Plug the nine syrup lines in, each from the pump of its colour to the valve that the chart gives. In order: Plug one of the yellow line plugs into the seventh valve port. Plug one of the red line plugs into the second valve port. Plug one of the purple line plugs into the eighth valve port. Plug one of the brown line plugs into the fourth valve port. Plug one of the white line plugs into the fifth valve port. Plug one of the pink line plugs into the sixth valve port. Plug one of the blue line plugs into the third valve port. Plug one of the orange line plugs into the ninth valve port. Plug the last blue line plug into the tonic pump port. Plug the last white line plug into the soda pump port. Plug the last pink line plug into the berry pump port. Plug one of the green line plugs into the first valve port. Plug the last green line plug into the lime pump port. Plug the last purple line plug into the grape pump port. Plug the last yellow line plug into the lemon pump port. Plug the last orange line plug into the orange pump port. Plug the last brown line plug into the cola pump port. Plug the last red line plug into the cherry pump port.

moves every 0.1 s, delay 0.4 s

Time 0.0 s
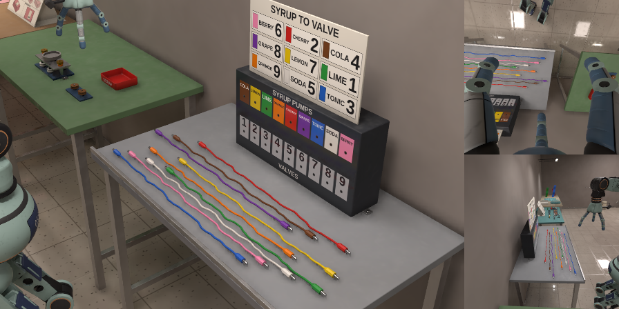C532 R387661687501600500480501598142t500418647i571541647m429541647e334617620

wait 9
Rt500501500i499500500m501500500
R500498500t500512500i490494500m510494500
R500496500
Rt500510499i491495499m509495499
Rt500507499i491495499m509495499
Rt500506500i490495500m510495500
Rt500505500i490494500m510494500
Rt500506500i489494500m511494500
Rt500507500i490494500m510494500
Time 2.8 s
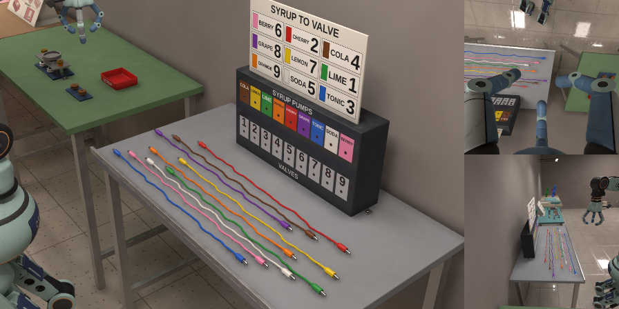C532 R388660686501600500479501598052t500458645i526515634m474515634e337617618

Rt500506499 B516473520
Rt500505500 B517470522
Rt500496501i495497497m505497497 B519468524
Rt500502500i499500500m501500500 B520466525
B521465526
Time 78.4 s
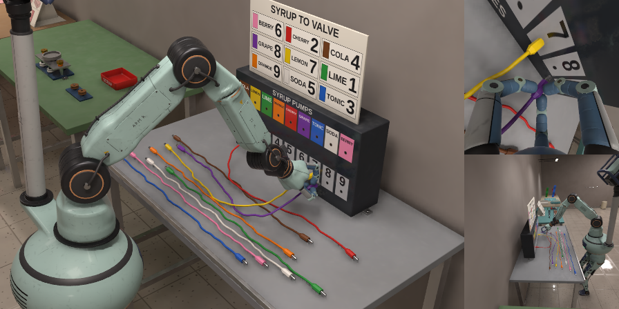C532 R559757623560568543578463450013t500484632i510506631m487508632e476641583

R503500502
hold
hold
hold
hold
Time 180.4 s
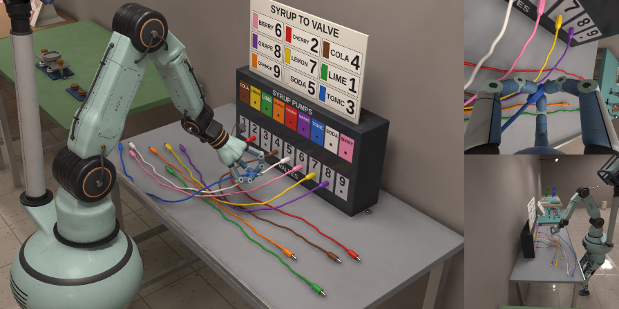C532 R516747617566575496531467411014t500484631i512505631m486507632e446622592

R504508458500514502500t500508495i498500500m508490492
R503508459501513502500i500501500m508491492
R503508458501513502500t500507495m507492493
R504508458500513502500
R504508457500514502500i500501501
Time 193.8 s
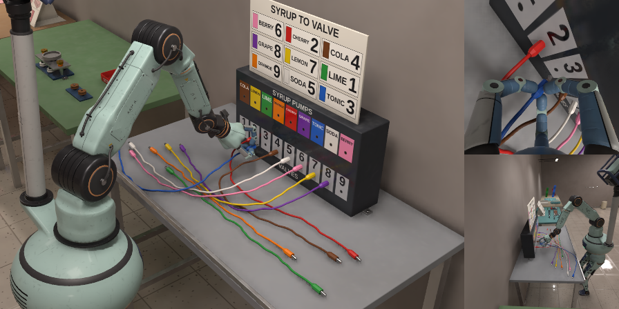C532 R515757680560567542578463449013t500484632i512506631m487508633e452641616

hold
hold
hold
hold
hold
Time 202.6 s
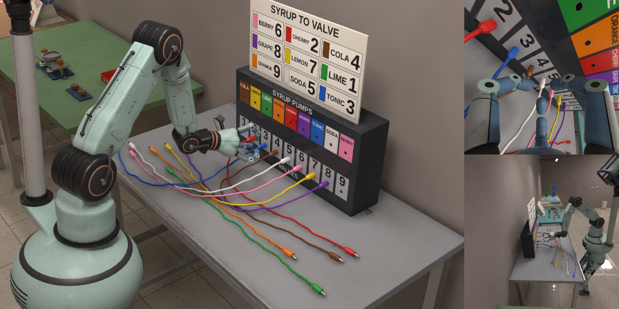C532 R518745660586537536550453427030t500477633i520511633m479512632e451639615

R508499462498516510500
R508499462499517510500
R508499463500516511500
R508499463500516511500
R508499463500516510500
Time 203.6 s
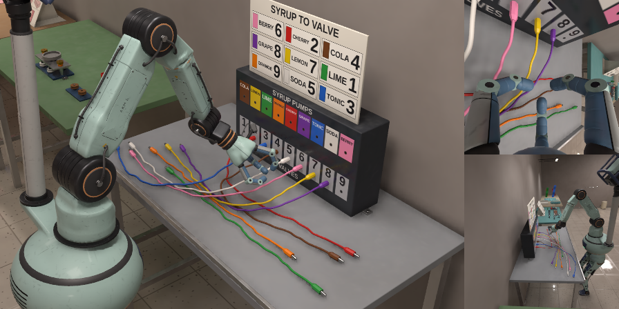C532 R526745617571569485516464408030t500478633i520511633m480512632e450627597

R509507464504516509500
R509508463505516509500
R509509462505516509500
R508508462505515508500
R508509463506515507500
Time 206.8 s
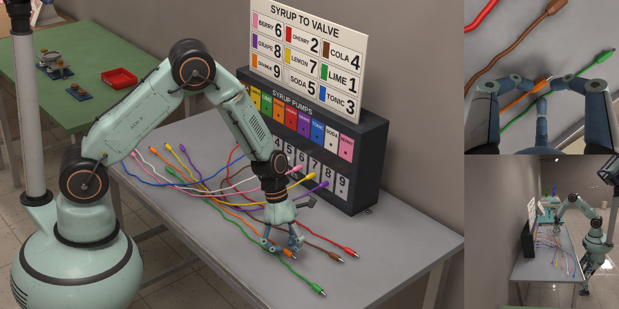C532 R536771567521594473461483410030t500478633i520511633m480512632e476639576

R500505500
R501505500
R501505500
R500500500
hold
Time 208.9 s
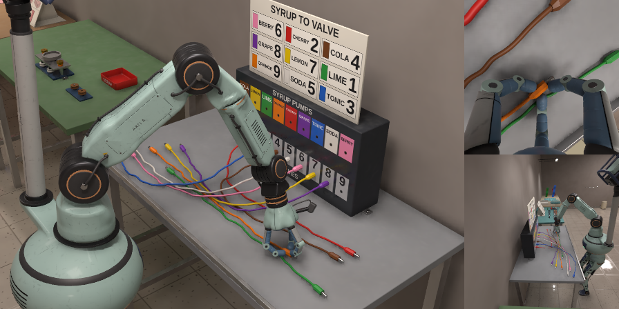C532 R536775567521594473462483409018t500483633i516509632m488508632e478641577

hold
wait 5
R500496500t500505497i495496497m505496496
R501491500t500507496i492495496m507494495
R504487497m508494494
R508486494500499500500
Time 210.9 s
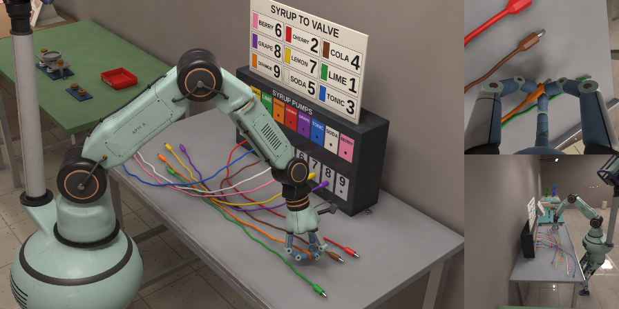C532 R552769555523594476470483406014t500483633i511507630m489509632e482644568

R500506500
hold
hold
Rt500505497i497498498m505495496
Rt500502499i499499499m502498499
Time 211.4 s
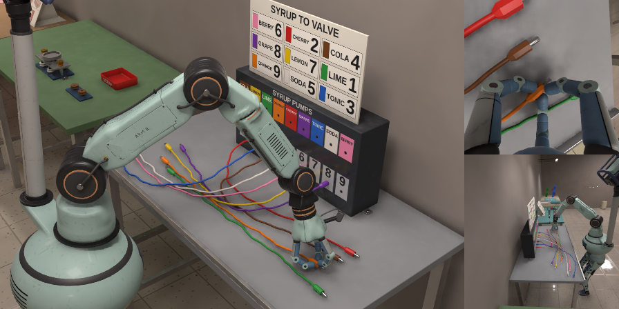C532 R554774554524594476471483406014t500483633i511507630m489509632e484648568

Rt500499500i501501500m499501500
Rt500497500i503502500m497502500
Rt500494500i505503500m495503500
Ri506503501m493503500
Ri505502502
Ri504501502m496500501
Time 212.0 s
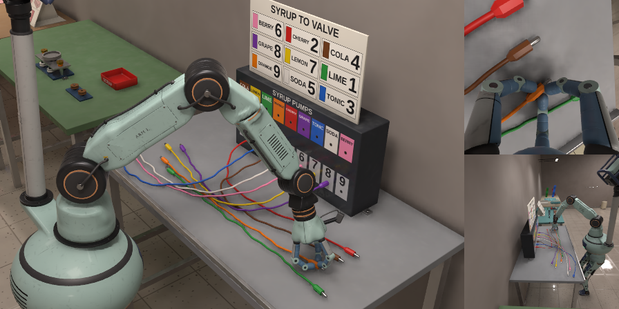C532 R554774553524594476471483406015t500482633i511508630m488509632e484648568

hold
Ri502501501
hold
hold
hold
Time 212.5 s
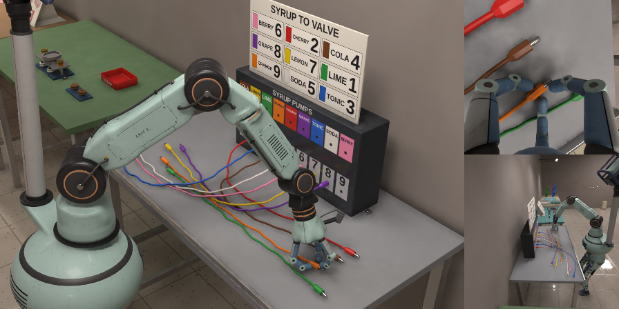C532 R554774554524594476471483406029t500477633i519511632m481511633e484648568

hold
R500499500
R500496500
R500492500
R500488500
R500483500499500499500
R498473502496500496500
R494466506492500493500
R488475512491500492500
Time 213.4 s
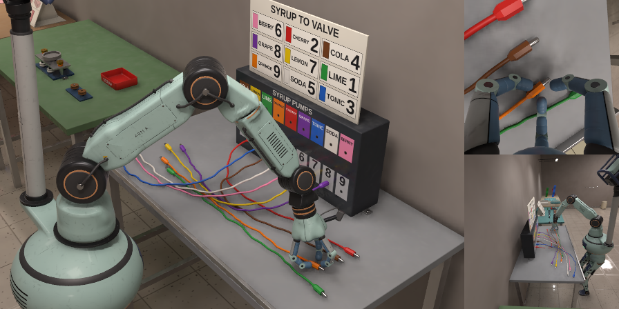C532 R554771554524594476471483406030t500477633i520511633m481511633e483645568

R485490515492500492500
R488502512494500494500
R494509507496501497500
R498510503
R499508502499500499500
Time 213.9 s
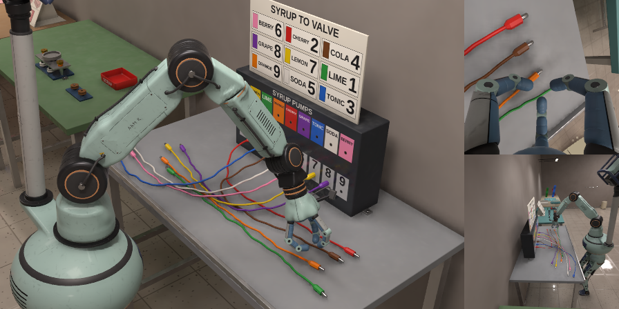C532 R550758557535587465469475408030t500477633i520511633m481511633e474636573

R499504501
hold
hold
R503506497500499500500
R505511494500498500500
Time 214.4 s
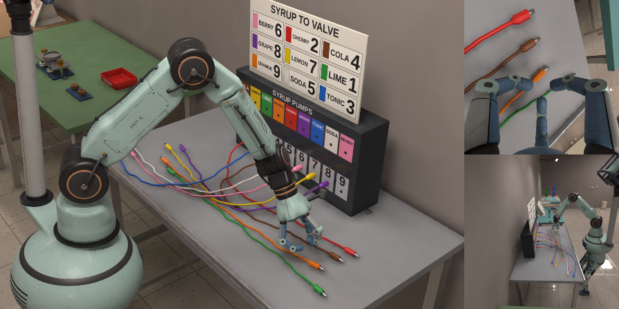C532 R549762559538584461467473409030t500477633i520511633m481511633e475638576

R506513493500498500500
R506512494500498500500
R506511494500497500500
R505511495500497500500
R504510496
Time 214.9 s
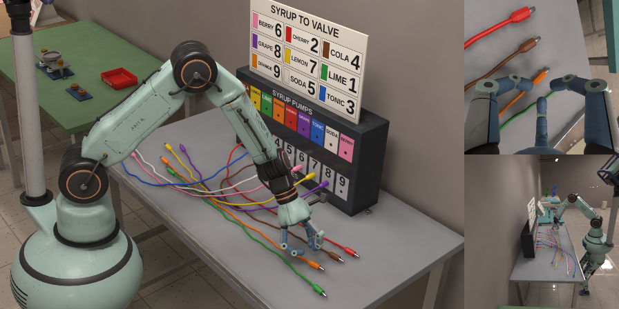C532 R550766557539584462469473409030t500477633i520511633m481511633e478641575

R503510497500499500500
R502508498
R501506499
R500505500
R500504501
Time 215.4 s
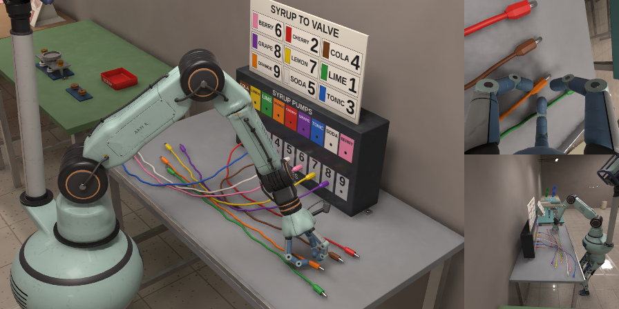C532 R553772555540584463473473408030t500477633i520511633m481511633e482645574

R500502501
hold
Rm499500500
hold
Rt500506500i496497500m504497500
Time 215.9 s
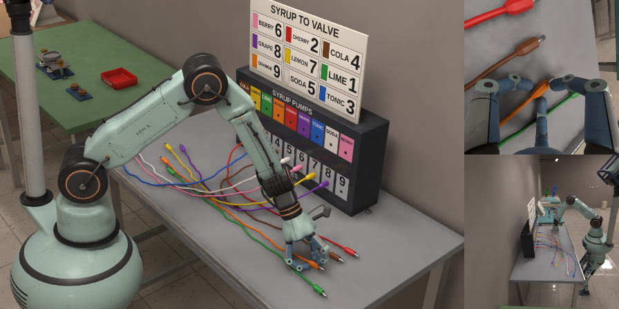C532 R553774555540584464473473408030t500477633i520511633m481512633e483647574

R500500499t500505500
Rt500505500i495497500m504497500
Rt500504500i495498500m505497500
R500502500i499500500m505497500
Rt500499500i499500500m501500500
R500503500t500500498i496498498m503498497
R501504500t500502498i494496497m504497496
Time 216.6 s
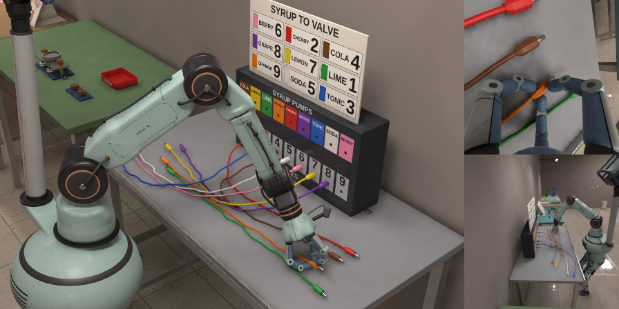C532 R553774555540584464473473408019t500483633i515509633m485509633e483647574

hold
R500504500t500502499i495497498
hold
hold
R499498500495500495500
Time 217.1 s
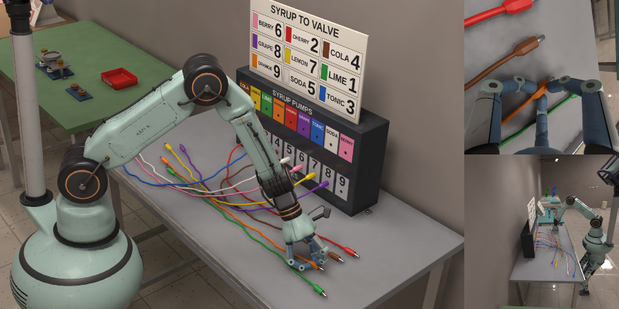C532 R553774555541584463473473408017t500483632i515509632m487508632e483647574

R498492500489500490500i497498500
R499487501487500487500t500503498m504496497
R499484502487500486500t500504498i499499500m505495496
R499485501488500486500t500505498i498499500
R499485501488499487500i497499500m506494496
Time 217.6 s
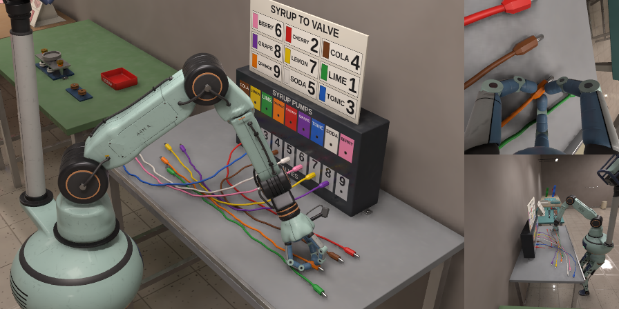C532 R553773554547578457471468410014t500483632i512506630m487508632e483647576

R499482503491495490500t500506497i497499499m507493495
R500479506495489494500t500506496i497498499m508492494
R501479510498485498500t500507496m508492493
R502482513500483501500
R504485518501482502500m508491493
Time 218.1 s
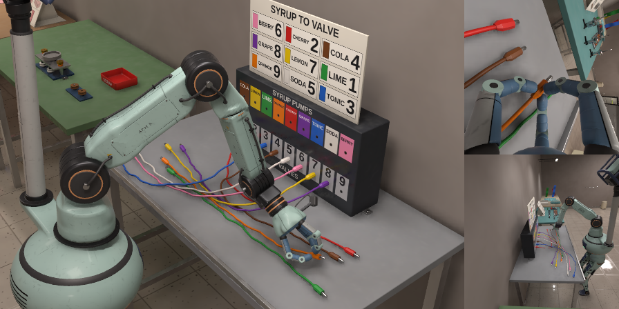C532 R553763555565554446465458416013t500484632i510506631m487508633e482648583

R505488522502482503500t500507495m508491492
R505489524501482503500t500508494i497498498m509490491
R505489525501482503500t500509494i496498498m510489490
R505489525501481503500t500510493i495497497m511488489
R506489525501481503500i496498498
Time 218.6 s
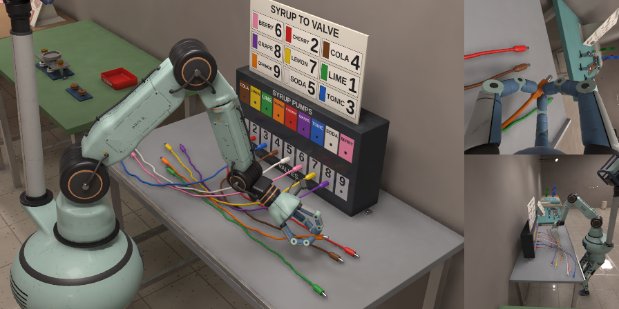C532 R555754565578555469493458409012t500484632i510505630m487508633e475638579

R506491525500482503500i497498499
R506490526500482503500
R506491526500482503500i498499500m511487488
R507492526500482503500
R507495526500482503500
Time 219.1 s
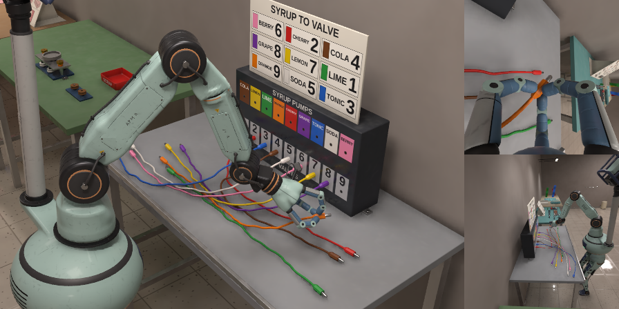C532 R558748580581559497526459413011t500484632i509505629m487508633e470633576

R507497526500481503500i499499501
R507500526500481503500
R507503524499482503500
R507508523499481503500i500500502m511486488
R506514520499483502500
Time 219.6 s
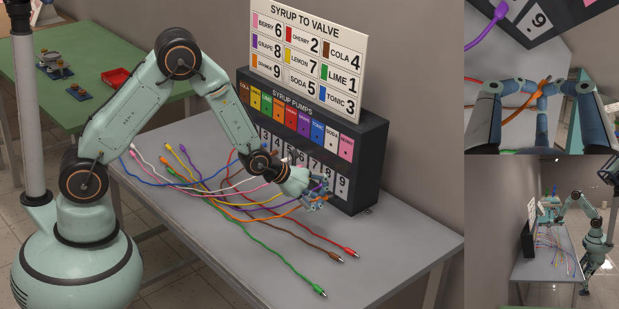C532 R561745595574564523556461427011t500484632i509505629m487508633e469632574

R505519515499489501500
R504521512500494501500
R506518511t500507494i502501502m508490492
R508512509
R509507507t500508493m508490491
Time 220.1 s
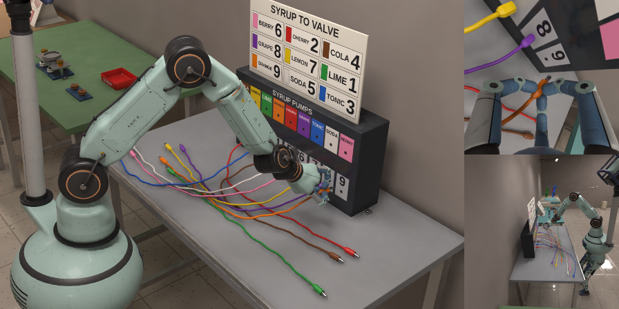C532 R564751607561567541576462448011t500484633i509504630m487508633e475638574

R508504505
R507501505
R505500504
R504500503
R502500502
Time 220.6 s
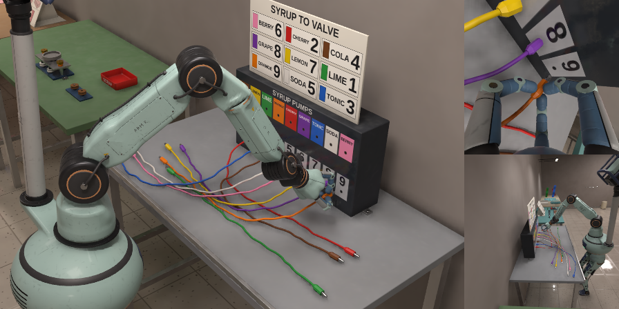C532 R568757611560568543578463449013t500483632i510505631m487508632e480644577

R501500501
hold
hold
hold
hold
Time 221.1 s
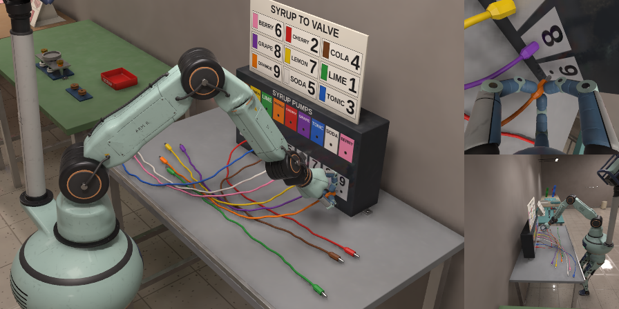C532 R570757613560567543578463449013t500483632i511506632m487508632e481645577

hold
hold
hold
hold
hold
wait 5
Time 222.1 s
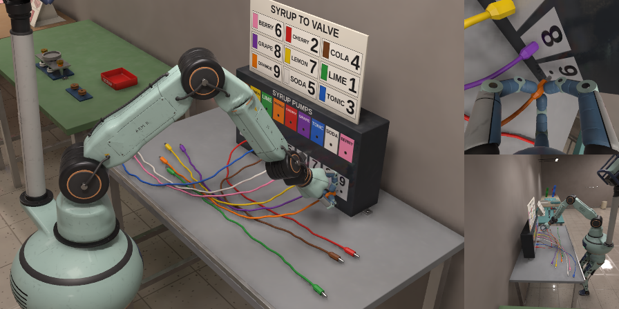C532 R570757613560567543578463449013t500483632i511506632m488507632e481645577

Rm507491493
hold
R502501501500499500500
R503503502500498500500
R504504502500497500500
R505504502500497500500
R504503502
R504501502
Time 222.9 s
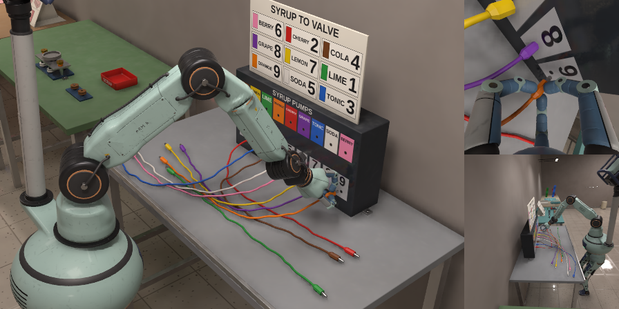C532 R570757613560567543578463450013t500484632i511506632m488507631e481646577

R503501502
R503501501
R503501502
R503500502
hold
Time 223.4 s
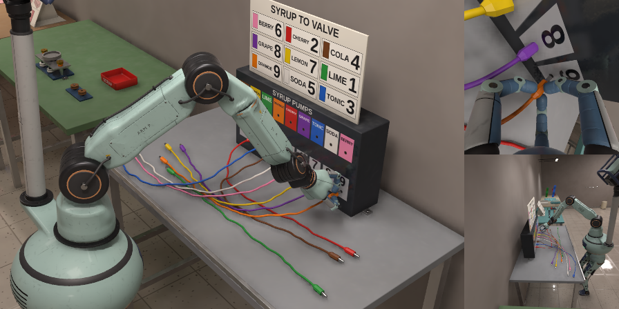C532 R573759614558567545580463452013t500484632i511506632m488507631e483648577

R501500501
hold
Ri499499500
Rt500510493i497498498m509489492
R501500501501500499500t500511493i495497497m510489491
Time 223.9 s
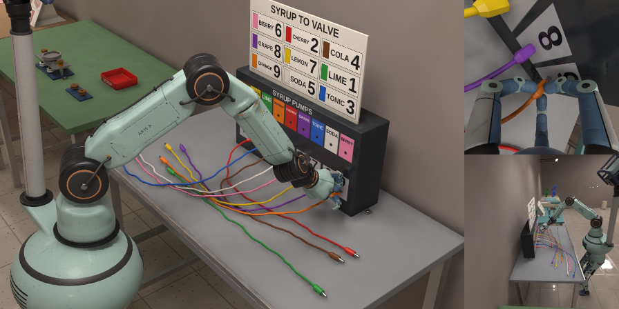C532 R574759615558567545580463452013t500483632i511506632m487507631e484649578

R502500502501500498500t500510493
R503500503502500497500t500510494i496497498m510488491
R503500503503500496500m510489491
R504499503504500496500
R505499503504500496500i498499499
R504500502502500497500
Rt500510493i500500501
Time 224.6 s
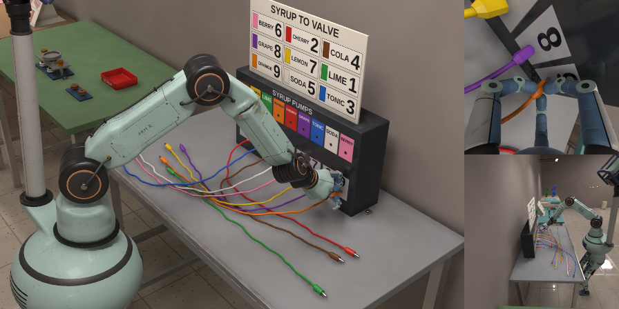C532 R574759616560564547578462451013t500483632i510505631m487506632e484650578

hold
hold
R501500500t500507496m507493495
R500500498t500501499i500500499m501499499
Rt500498500i501501500m499501500
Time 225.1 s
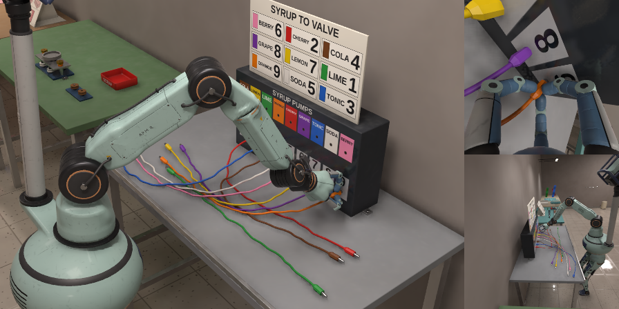C532 R575759616563560549577460450012t500483632i509504631m486506632e485651577

R500501499501501499500t500496500i503502500m496502500
R499502499505500494500t500493501i509505501m493503500
R499504499509500488500t500493500i509506501m494504500
R499504498511500485500t500496500i507505501m497503500
R499504499511500484500i504503501
R498504499511499484500
R498504499511499485500
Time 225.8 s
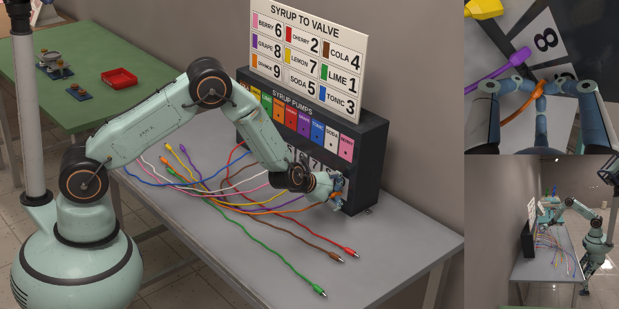C532 R575759616567553552574458447023t500478633i514507631m482509632e487653577

R499502499507500490500t500501500
Rt500502500
hold
hold
Rt500505500i496498500m504498500
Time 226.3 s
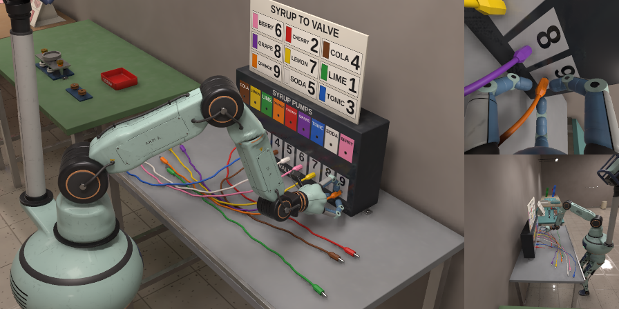C532 R574760615577523560562451439031t500475632i519511632m480511632e493665575

R500501501
Rt500504500m504498500
Rt500504500i496498500m504498500
Ri496498500m504498500
Rt500504500m504498500
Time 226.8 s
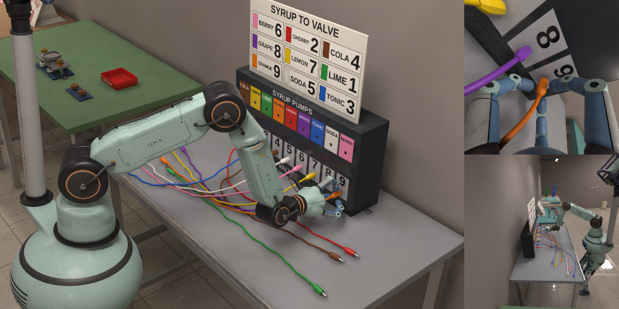C532 R574760615577521560561451438024t500480632i517510632m483510632e494666576

Rt500504500i500500501m504498500
R500500500t500499500i501500500m504498500
R501500501m504498500
R503500502t500504497i494496496m504497497
R503500503t500509495i490494493m507496494
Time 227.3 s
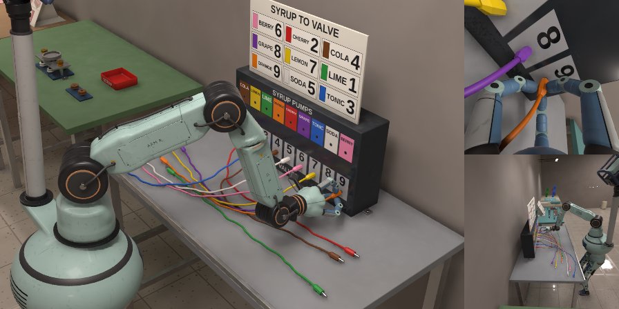C532 R574760616577521560561451438014t500485633i514508633m488507632e494666576

R503500503t500509495i489494493m507496493
R504500503t500509495i488493492m508495493
R504501503t500509495i487492492m509494493
R505501504500500500500t500510494i486491490m510494492
R506501505i486491491
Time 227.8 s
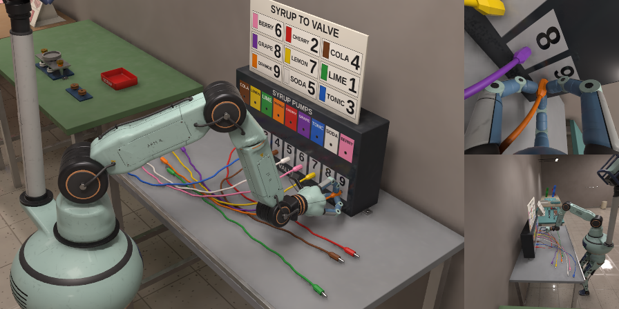C532 R575760616577521560561451438012t500485632i514508632m491506631e494666576

R507502505
R507502506t500509495
hold
hold
hold
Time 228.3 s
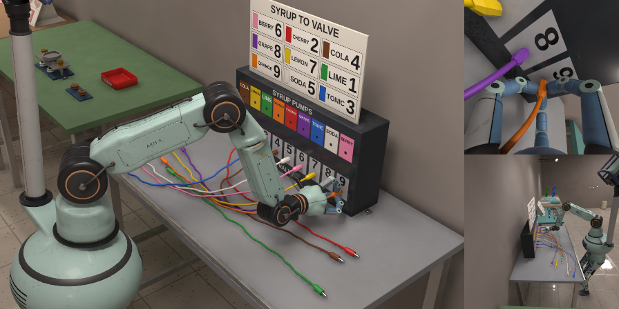C532 R576759616578520560561451438011t500486631i514508631m491506630e494667576

R506501505
R506501506
R507501506
hold
R506501506
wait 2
R501500502t500505498i492496496m506497497
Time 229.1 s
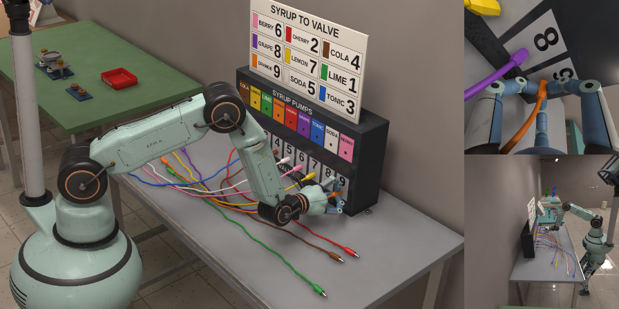C532 R576759617578520560561451438011t500486631i514508631m490505630e494667577

R498500500t500500499i499500500m501500500
Rt500498500i502501500m498501500
R499500500t500496499i504502499m497501499
R498496499t500493501i506503500m492504500
R496491497t500493501m491505501
R493485495t500496502m493504502
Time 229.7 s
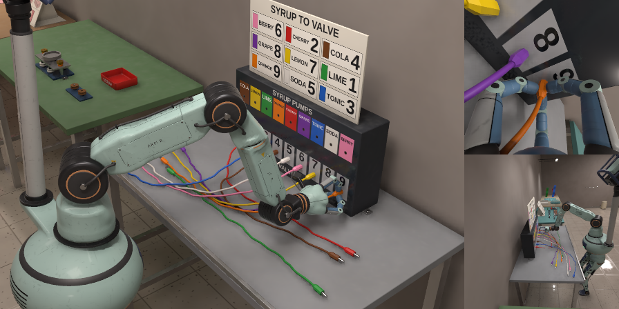C532 R576759617578521560561451438013t500485631i514508632m490506631e494666576

R490480492i501500501m497502502
R485476488
R479476488501499500500
R471482504501495499500
R464489521502491498500
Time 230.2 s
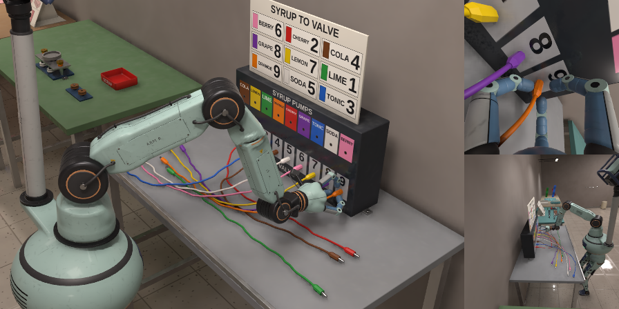C532 R574755616577521560561451438029t500477632i519511632m480511632e491660575

R460495530502489497500
R459497531503488497500
R458498531503488498500
R458499531502488498500
R458499530502488498500
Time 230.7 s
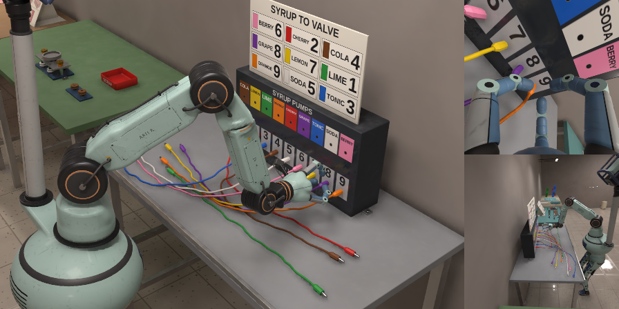C532 R559745618573518566565451442029t500478633i520511633m480511633e485651576

R457499529501488499500
R458499528501488500500
R458499528500488500500
R456499527499488500500
R455498526498488501500
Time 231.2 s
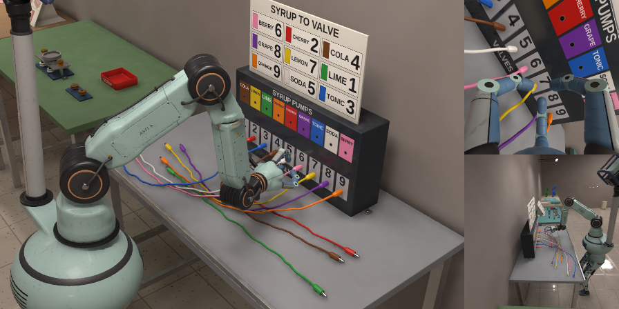C532 R535744635558513581574450455029t500478633i520511633m480511633e483650583

R455498526497488501500
R456498525497488501500
R455499523496488502500
R454498522494488502500
R453498522492488502500
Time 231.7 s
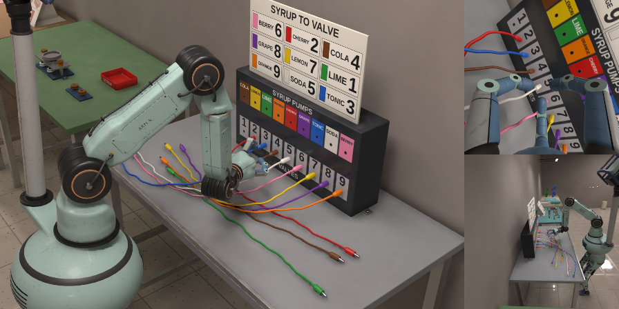C532 R511743650539515591582450473029t500478633i520511633m480511633e477646592

R454497521491489502500
R454497521490489502500
R453497520490488502500
R453497519489488501500
R452497518487489501500
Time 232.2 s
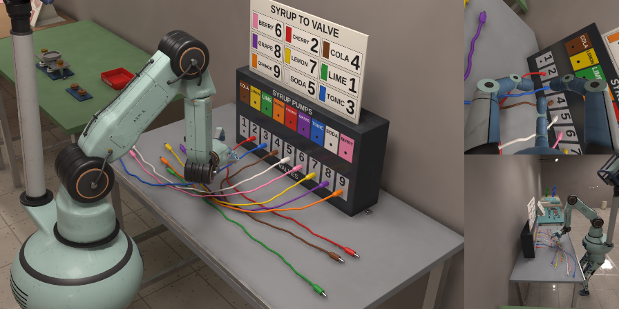C532 R485742662518526595587451497029t500478633i520511633m480511633e465638599

R451497518485489500500
R451497518485489500500
R453496517485489499500
R453496516484489499500
R453497516484489498500
